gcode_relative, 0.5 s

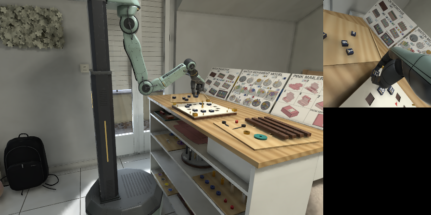R 575 -27 87, -1 0 -100, 92 40 0, 9, tips 19 37 148, 21 77 150, 9 54 76, -14 51 68. Base. Camera -206 -1314 371, 35 90 -25, 93 -36 0

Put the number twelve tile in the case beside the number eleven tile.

G91 G1 X32.6 Y-82.8 Z0.0 A0.2 B-0.2 C33.5 S0.0
